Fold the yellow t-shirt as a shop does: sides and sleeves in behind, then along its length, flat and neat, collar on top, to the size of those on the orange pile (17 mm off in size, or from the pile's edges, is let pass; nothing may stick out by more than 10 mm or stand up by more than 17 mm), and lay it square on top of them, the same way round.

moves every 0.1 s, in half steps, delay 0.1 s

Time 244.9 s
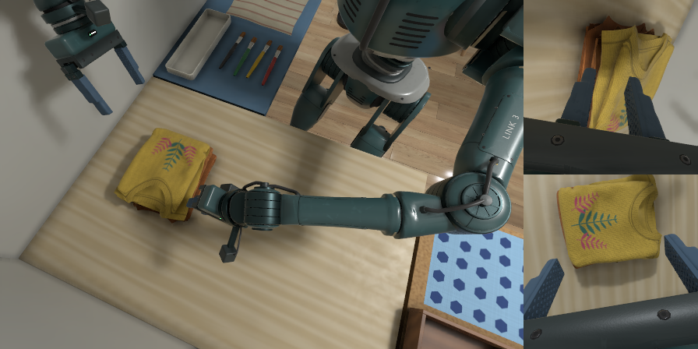C567 R436610335528588462475469408101e453582420 L468647290431569521434428520030e580596278

L494518497506502517500
L496516499504502516500
L497512500503500511500
L499508499503500508500
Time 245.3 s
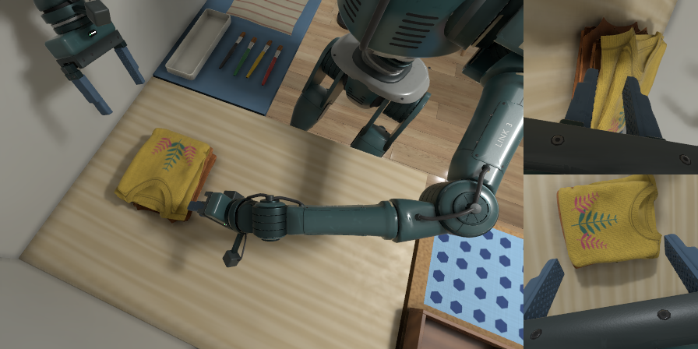C567 R436610335528588462475469408101e453582420 L467651290423559524443420518026e582604279

hold
L500502500
hold
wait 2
L494500503
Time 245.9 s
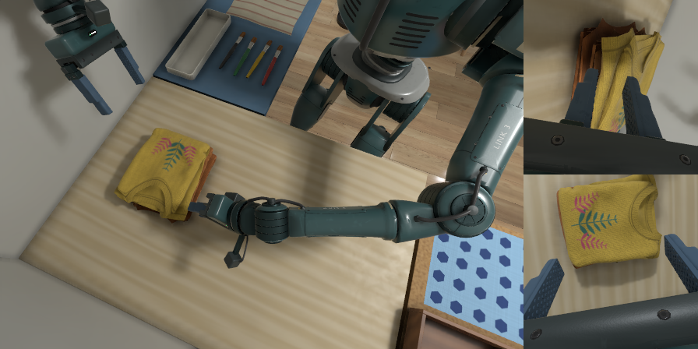C567 R436610335528588462475469408101e453582420 L466651290422557525446418517026e583607280

L487500504
L482500507
L477500508
L475500508
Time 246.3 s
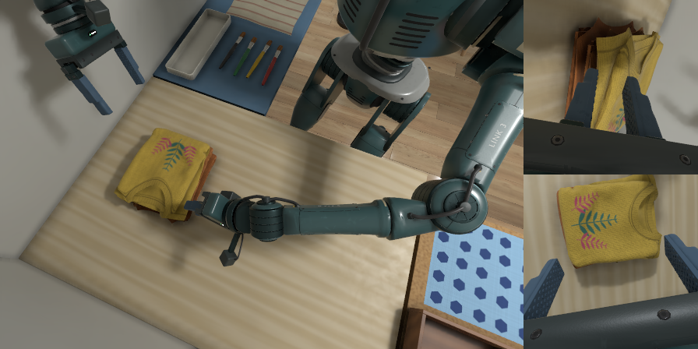C567 R436610335528588462475469408101e453582420 L464651290422557525445418517026e581607281

L475502508
L476502507
L477504508
L480508506
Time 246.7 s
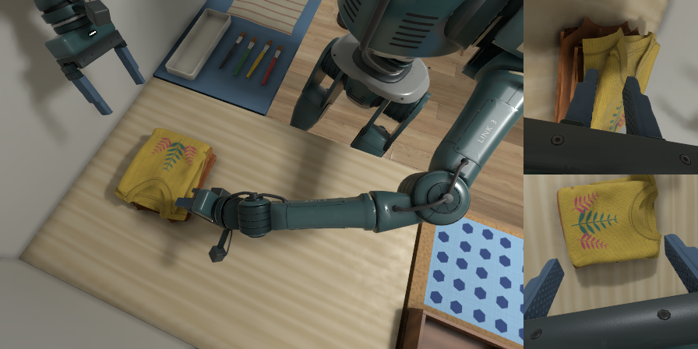C567 R436610335528588462475469408101e453582420 L458652292422557525445418517026e576607285

L483510506
L489508503
L493504501
L496502501
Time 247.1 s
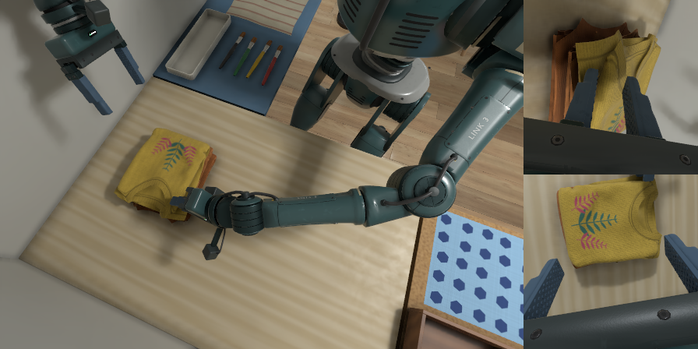C567 R436610335528588462475469408101e453582420 L455653293422557525445418517026e572608288

hold
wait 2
L501502499
L501502499499500499500
L500504497
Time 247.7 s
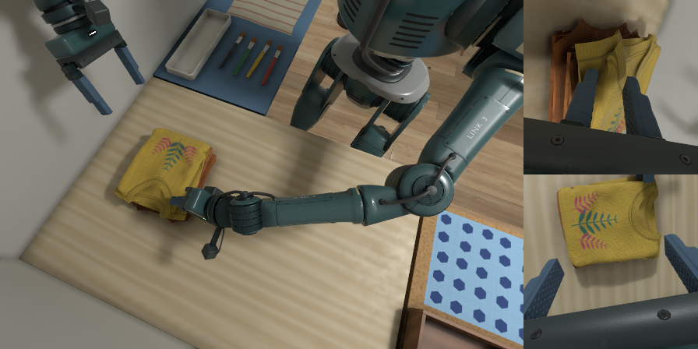C567 R436610335528588462475469408101e453582420 L455654294422557525445418517026e571609289

hold
L500504500
hold
L500504500
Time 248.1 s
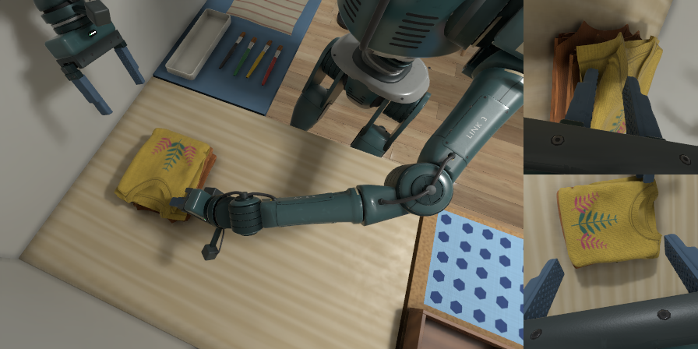C567 R436610335528588462475469408101e453582420 L455654293422558524445418517026e571609289

hold
hold
L500502500
L500504500
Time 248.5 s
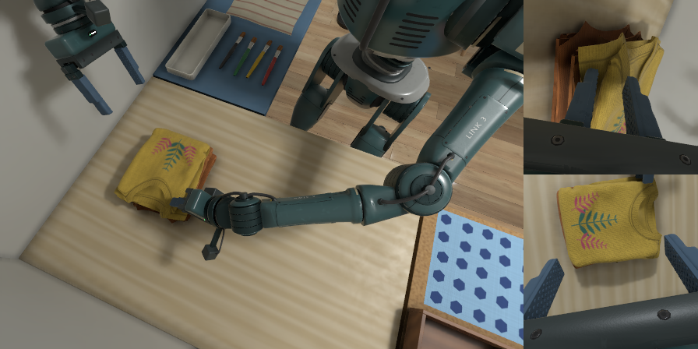C567 R436610335528588462475469408101e453582420 L455655293422558524445418517026e571609289

L500504500
L500504500
hold
L500504500
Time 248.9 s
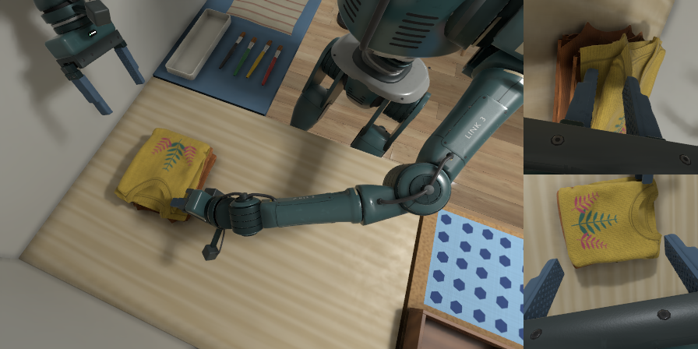C567 R436610335528588462475469408101e453582420 L455656293422558524445418517026e571609289

hold
L500504500
L500500500
hold
hold
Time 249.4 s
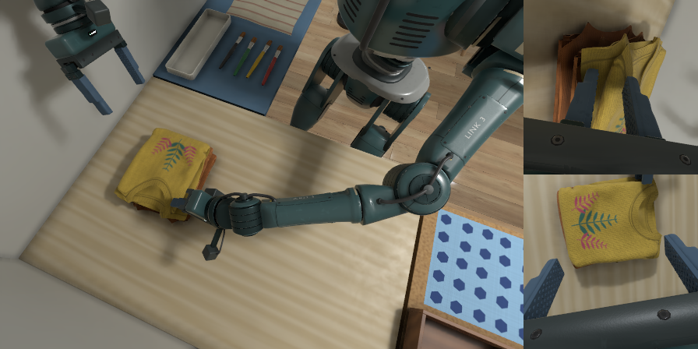C567 R436610335528588462475469408101e453582420 L455656293422558524445418517026e571609289

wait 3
L499500501500502500500
L497500503501502501500
L494500503
L494500503
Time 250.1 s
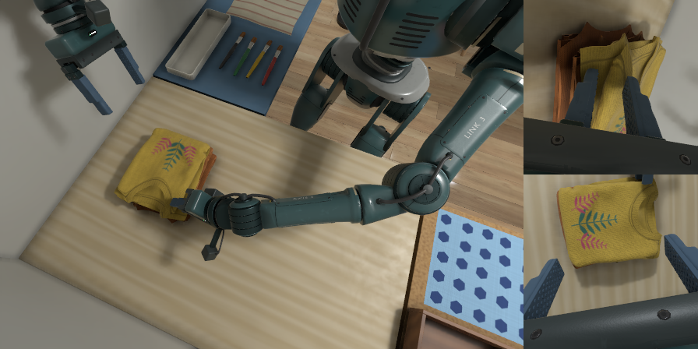C567 R436610335528588462475469408101e453582420 L455656293422558525445418518026e570610290

L493500501
L493500501
L493500501
L494500503
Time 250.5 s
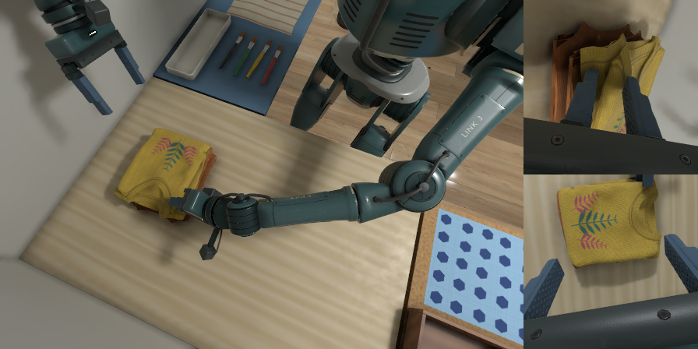C567 R436610335528588462475469408101e453582420 L453656294422557525446418517026e569610291

L494500503
L493500501
L493500501
L493500501
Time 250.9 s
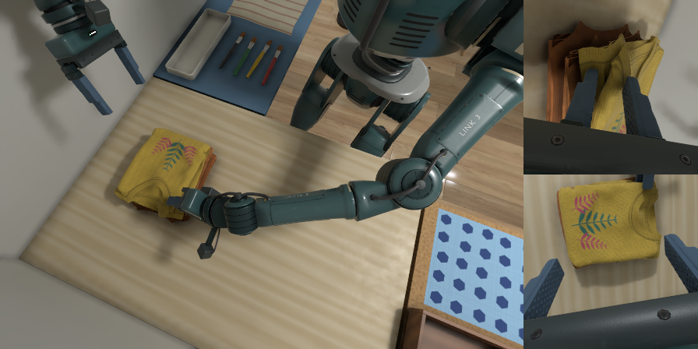C567 R436610335528588462475469408101e453582420 L452656294422557525446418517026e568610292

L493500501
L494500503
L494500503
L496502501
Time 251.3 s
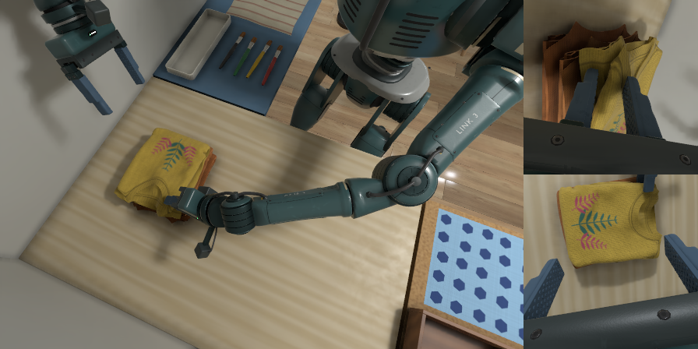C567 R436610335528588462475469408101e453582420 L451656295422557525446418517026e566609293

L496502501
hold
L500500500
hold
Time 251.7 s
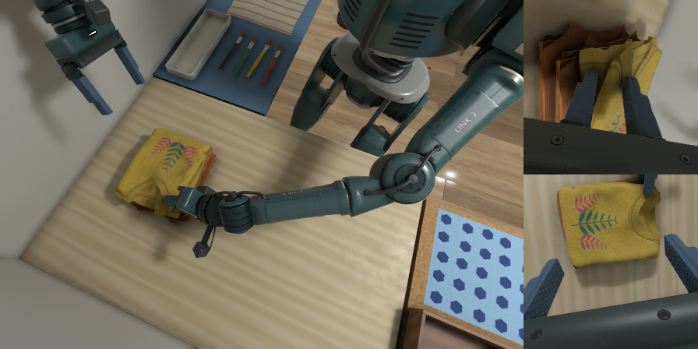C567 R436610335528588462475469408101e453582420 L450656295422557525446418517026e565609294

hold
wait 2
L497498500499498499500
hold
L496498501500500500500
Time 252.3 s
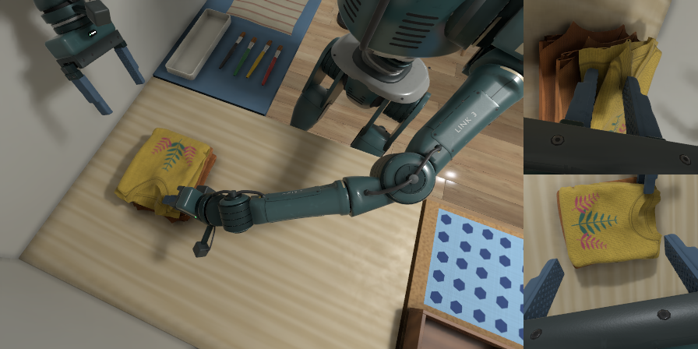C567 R436610335528588462475469408101e453582420 L450655295422558524445418517026e565609294

L496498501
hold
L497498503
L496500501
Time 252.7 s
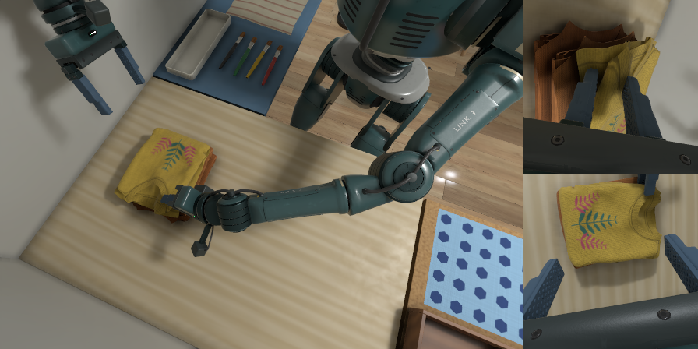C567 R436610335528588462475469408101e453582420 L449655295422558525445418517026e565609295

L496500501
hold
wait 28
L500500500500500500493
L501498499500500500490
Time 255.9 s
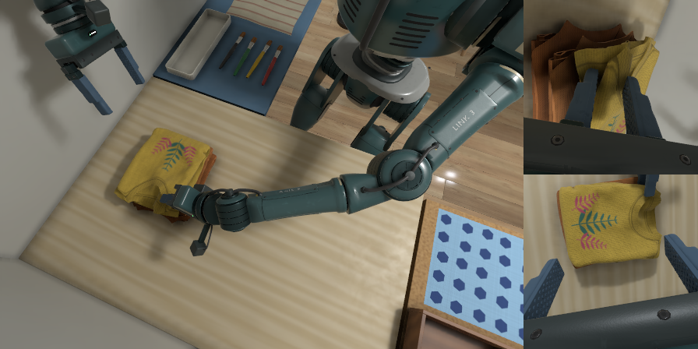C567 R436610335528588462475469408101e453582420 L449655295422558525445418517026e564609295

L501498499500500500490
L501498499500500500497
hold
L501498501500500500495
